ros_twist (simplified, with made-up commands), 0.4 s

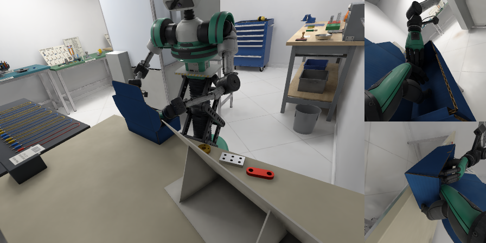R 520 -115 833, 68 -18 -71, 11 98 -15, 13, tips 19 49 120, 22 80 125, 3 75 125, -13 72 121, -27 76 109. L 508 45 823, 7 -30 -95, 2 95 -30, 21, tips 16 -30 124, 21 -66 125, 4 -66 125, -13 -66 121, -28 -69 109. Base. Camera 1091 648 1333, -69 -52 -51, -54 83 -11

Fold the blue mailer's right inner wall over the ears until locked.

right_twist: {linear: {x: 0.000, y: -0.009, z: 0.000}, angular: {x: 0.00, y: 0.00, z: 0.00}}
right_gripper: {position: 0.000}
right_thumb: {thumb_x: 0.002, thumb_y: 0.001, thumb_z: 0.002}
right_index: {index_x: -0.001, index_y: -0.003, index_z: -0.002}
right_middle: {middle_x: 0.000, middle_y: -0.003, middle_z: 0.001}
right_ring: {ring_x: 0.000, ring_y: -0.003, ring_z: -0.001}
right_little: {little_x: 0.000, little_y: -0.003, little_z: 0.000}
left_twist: {linear: {x: 0.000, y: 0.000, z: 0.000}, angular: {x: 0.00, y: 0.00, z: 0.00}}
left_gripper: {position: 0.044}
left_thumb: {thumb_x: 0.000, thumb_y: 0.006, thumb_z: -0.001}
left_index: {index_x: 0.000, index_y: 0.000, index_z: 0.000}
left_middle: {middle_x: 0.000, middle_y: 0.000, middle_z: 0.000}
left_ring: {ring_x: 0.000, ring_y: 0.000, ring_z: 0.000}
left_little: {little_x: 0.000, little_y: 0.000, little_z: 0.000}
cmd_vel: {linear: {x: 0.000, y: 0.000}, angular: {z: 0.000}}
